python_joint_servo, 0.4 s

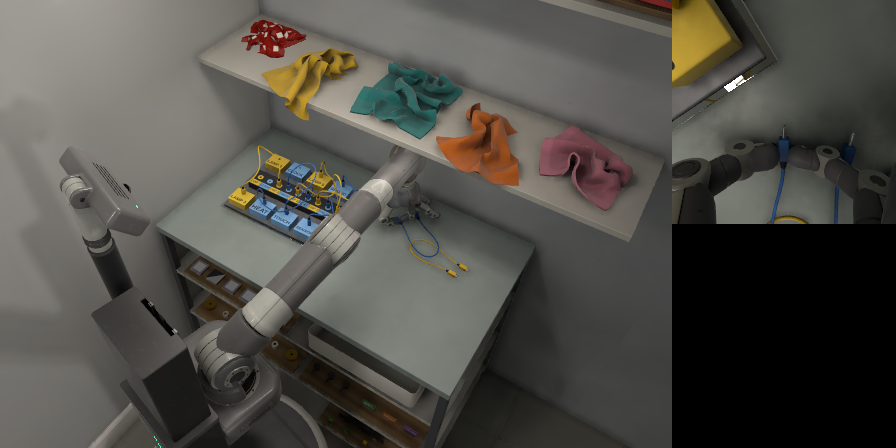R joints 9 55 34 52 -54 93 9, 781 78 3, 3 3 -100, 94 -34 1, 7, tips 0 -16 157, 30 122 159, 0 14 159, -30 121 161. Torso joints 533. Base. Camera -233 -691 1381, 46 48 -74, 73 -69 0
arm.servo_j([0.158, 0.952, 0.589, 0.913, -0.940, 1.618, 0.164])
arm.gripper.move(0.007)
arm.move_thumb(0.000, -0.016, 0.157)
arm.move_index(0.030, 0.122, 0.159)
arm.move_middle(0.000, 0.014, 0.159)
arm.move_ring(-0.030, 0.121, 0.161)
torso.move(0.533)
base.move(0.000, 0.000, 0.000)

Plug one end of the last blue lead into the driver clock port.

arm.servo_j([0.159, 0.953, 0.589, 0.915, -0.939, 1.615, 0.166])
arm.gripper.move(0.000)
arm.move_thumb(0.000, -0.004, 0.150)
arm.move_index(0.030, 0.110, 0.169)
arm.move_middle(0.000, -0.006, 0.148)
arm.move_ring(-0.030, 0.110, 0.169)
